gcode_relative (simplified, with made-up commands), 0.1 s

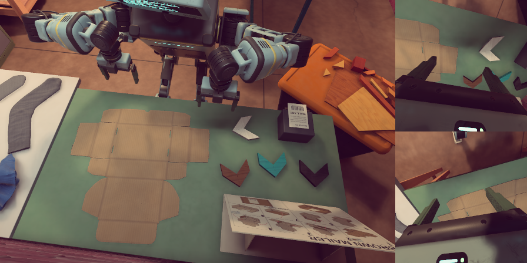R 397 -172 138, 0 0 -100, 0 100 0, 110. L 495 217 183, 0 0 -100, 0 100 0, 110. Base. Camera 977 207 899, -46 -5 -89, -15 99 2

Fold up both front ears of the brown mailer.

M100 (base) 9.3 -11.3 0.9
